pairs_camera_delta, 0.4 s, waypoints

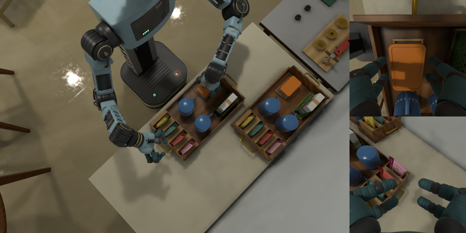R -45 137 1010, 68 33 66, -13 94 -33, 33, tips 19 -25 110, 19 24 109, -19 24 109, -19 -24 109. L 169 -153 1214, 2 14 99, 69 72 -11, 77, tips 19 46 131, 19 -47 131, -19 -46 131, -19 46 131. Base. Camera 2021, -1 -15 -99

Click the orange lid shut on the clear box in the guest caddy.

R: position x=+0 y=+0 z=+0 rotation rx=+0.0 ry=+0.0 rz=+0.0 thumb thumb_x=+0 thumb_y=+1 thumb_z=+0 index index_x=+0 index_y=+0 index_z=+0 middle middle_x=+0 middle_y=+0 middle_z=+0 ring ring_x=+0 ring_y=+0 ring_z=+0 | L: position x=+12 y=-12 z=-37 rotation rx=-1.5 ry=-0.6 rz=-3.9 grip=-1 thumb thumb_x=+0 thumb_y=+0 thumb_z=+0 index index_x=+0 index_y=+0 index_z=+0 middle middle_x=+0 middle_y=+0 middle_z=+0 ring ring_x=+0 ring_y=+0 ring_z=+0 | base forward=+0 left=+0 turn_left=+0.0
